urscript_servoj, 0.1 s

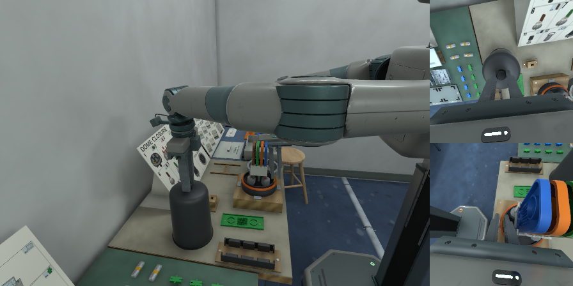R joints 74 35 -93 119 -98 53 -5, 470 13 106, -8 55 -83, 99 -2 -11, 14. L joints 97 31 -102 70 -82 83 -142, 742 250 202, 0 0 -100, -1 -100 0, 27. Torso joints 745. Base. Camera 522 797 601, 21 -89 -41, -98 -21 -4
servoj([1.2989, 0.6154, -1.6315, 2.0773, -1.7101, 0.9205, -0.0941]) # right
rq_move(227) # right
servoj([1.6849, 0.5393, -1.7847, 1.2257, -1.4288, 1.4527, -2.4816]) # left
rq_move(201) # left
set_torso([0.745])
set_base([0.000, 0.000, 0.0000])

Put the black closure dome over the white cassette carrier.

servoj([1.3147, 0.6273, -1.6308, 2.0956, -1.6816, 0.9361, -0.1390]) # right
servoj([1.7025, 0.5402, -1.7800, 1.2336, -1.4214, 1.4698, -2.4752]) # left
rq_move(227) # left
set_base([0.000, 0.000, -0.0002])
